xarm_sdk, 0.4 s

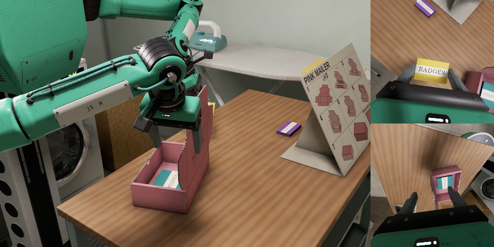R 631 -171 229, -7 30 -95, -99 -17 2, 80. L 504 261 119, 44 16 -88, 33 -94 0, 83. Base. Camera 987 -801 633, -42 79 -44, 89 45 -5
right.set_servo_cartesian([631.2, -170.5, 229.4, 178.5, 18.2, -80.9])
right.set_gripper_position(619)
left.set_servo_cartesian([504.1, 261.1, 119.4, -179.9, -28.1, 19.4])
left.set_gripper_position(642)
base.move(0.0, 0.0, 0.0)

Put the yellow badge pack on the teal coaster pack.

right.set_servo_cartesian([631.4, -170.6, 229.3, 178.5, 18.2, -80.9])
left.set_servo_cartesian([471.6, 179.5, 121.3, -180.1, -28.2, 15.9])
left.set_gripper_position(610)
base.move(0.1, -0.1, 0.0)
